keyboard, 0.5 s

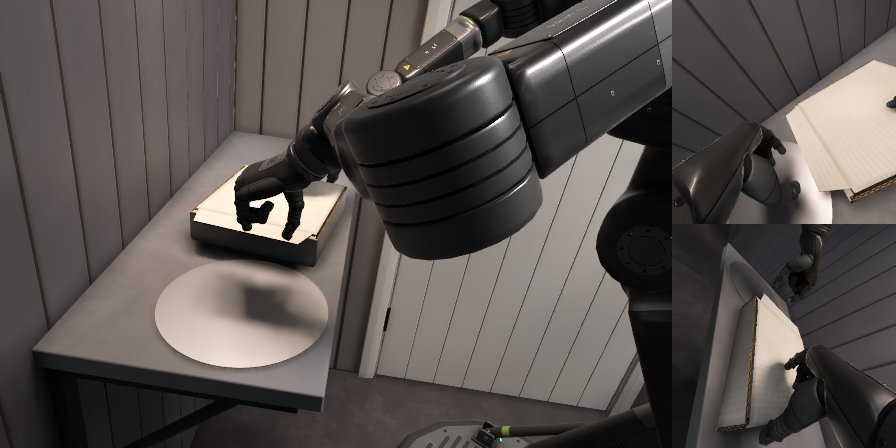R 1 390 871, -36 93 5, -60 -20 -77, 64, tips 15 -10 124, 15 95 126, 6 44 74, -10 40 66, -21 39 60. L -58 358 635, 2 99 14, 98 1 -21, 28, tips 16 -17 124, 15 -77 125, 6 -43 74, -10 -40 66, -21 -39 60. Base. Camera 1248, 6 47 88, 99 -12 0

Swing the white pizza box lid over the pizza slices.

R> index 1 1 -1 L> d1 r1 w1 x1
